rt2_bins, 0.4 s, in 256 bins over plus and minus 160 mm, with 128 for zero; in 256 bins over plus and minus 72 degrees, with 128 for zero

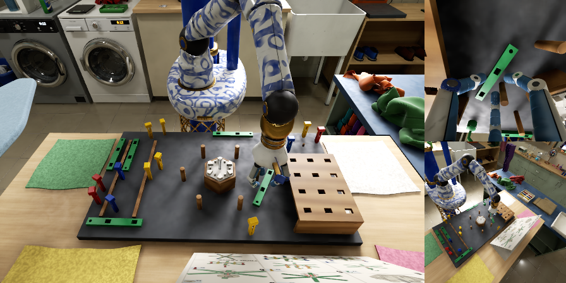R 532 223 55, 0 0 -100, -42 -91 0, 37, tips 0 -27 146, 23 13 147, -22 13 147. Base. Camera 966 90 614, -73 -2 -69, -2 100 -1

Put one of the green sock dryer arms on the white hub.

0 127 127 113 128 128 128 188 128 128 128 128 128 128 128 128 128 128 128 128
